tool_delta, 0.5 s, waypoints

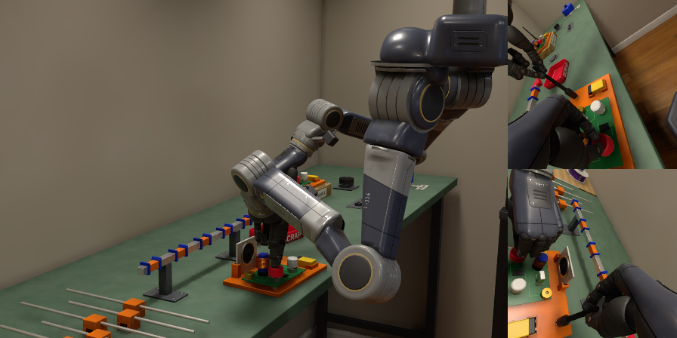R 61 395 1586, 0 100 0, -95 0 -30, 0, tips 8 39 124, 20 52 126, 6 45 70, -9 42 62, -22 40 57. L 50 466 1417, 0 100 1, -30 1 -95, 0, tips 15 -38 124, 16 -56 125, 7 -44 74, -10 -41 66, -22 -39 60. Base. Camera 533, 0 19 98, 100 -1 0

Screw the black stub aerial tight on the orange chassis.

R499501501500500500500t514516493i499485493m500500499r500500500l500500500 L500500513499501500510t501507501i498485503m500500500r500500500l500500500 B500500500
